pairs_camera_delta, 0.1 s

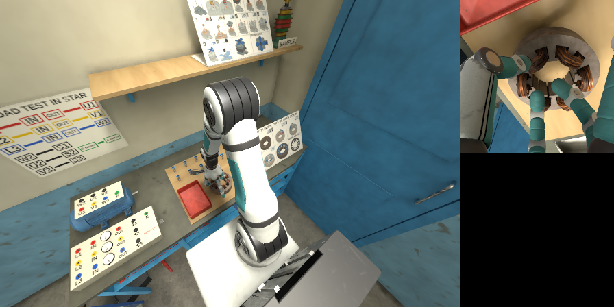R -95 161 894, 0 67 75, 65 -56 50, 34, tips 0 -25 147, 110 -36 132, 15 20 146, -15 21 147, -110 -36 132. Base. Camera 886, 0 -66 -75

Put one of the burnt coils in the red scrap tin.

position x=+0 y=+14 z=+10 grip=-10 thumb thumb_x=+0 thumb_y=+5 thumb_z=-1 index index_x=+3 index_y=-1 index_z=-3 middle middle_x=-3 middle_y=-4 middle_z=+0 ring ring_x=+3 ring_y=-4 ring_z=+0 little little_x=-3 little_y=-1 little_z=-3 | base forward=+0 left=+0 turn_left=+0.0
